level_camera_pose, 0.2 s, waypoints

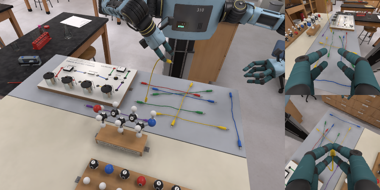R 104 384 617, 57 81 15, 26 0 -97, 0, tips 19 -5 130, 19 6 130, -19 9 132, -19 -8 132. L 481 487 626, -88 47 7, 9 0 100, 23, tips 19 20 131, 19 -20 131, -19 -20 131, -19 20 131. Base. Camera 1585, 1 70 71, 100 -2 0
R526596404557581515526500403000t500500500i500500500m500500500r500500500 L620622406412547507509500600023t500500500i500500500m500500500r500500500 B500500500

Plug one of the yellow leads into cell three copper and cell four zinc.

Rt500512494i500482490m500478488r500522489 L620622406412547507509500600024 B498503496
